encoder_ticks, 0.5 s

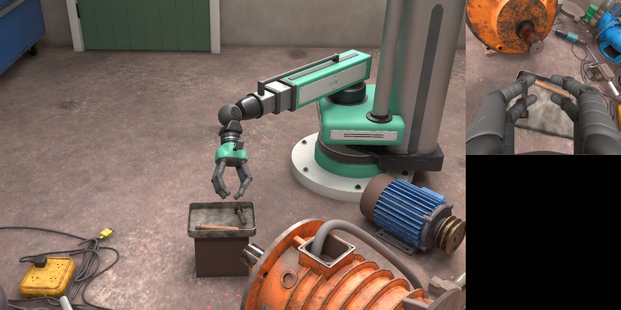R joints -44 44 44 43 -61 8, 439 586 267, -7 77 -63, 92 30 26, 23, tips 18 -20 147, 18 19 147, -18 20 147, -18 -19 146. Torso joints 93. Camera 349 1907 1184, 6 -86 -51, -100 -6 -1
1544,44,44,2542,1355,2135,23,18,-20,147,18,19,147,-18,20,147,-18,-19,146,93

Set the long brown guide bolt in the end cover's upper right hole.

1529,50,50,2514,1400,2768,24,18,-20,147,18,19,146,-18,20,147,-18,-20,146,94
